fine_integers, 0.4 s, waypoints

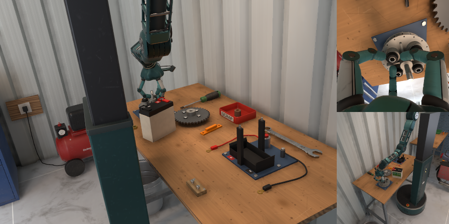R 116 479 61, 0 0 -100, -61 -79 0, 35, tips 0 -26 137, 23 13 136, -21 12 136. Base. Camera -140 -801 573, 21 89 -41, 95 -28 -11
11615,47926,6135,-29737,10104,-29,3464,0,-2585,13665,2289,1321,13615,-2128,1229,13647,0,0,0

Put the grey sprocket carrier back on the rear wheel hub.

12074,47240,10546,-29729,10107,-19,3465,0,-2575,13670,2195,1283,13641,-2166,1262,13668,-1,0,-2
